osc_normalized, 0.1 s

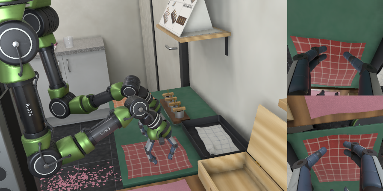R 474 -139 57, 1 0 -100, -100 1 -1, 42, tips 0 -30 145, 12 29 147, -12 29 146. L 480 67 59, 1 0 -100, 100 0 1, 42, tips 0 30 146, 12 -29 147, -12 -29 147. Base. Camera 308 -1084 695, 12 92 -37, 98 -17 -10

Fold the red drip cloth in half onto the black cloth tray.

[-0.011, -0.001, -0.023, 0.000, 0.000, 0.000, 0.33, 0.000, 0.000, 0.000, 0.000, 0.000, 0.000, 0.000, 0.000, 0.000, -0.012, -0.001, -0.023, 0.000, 0.000, 0.000, 0.33, 0.000, 0.000, 0.000, 0.000, 0.000, 0.000, 0.000, 0.000, 0.000, 0.000, 0.000, 0.000]
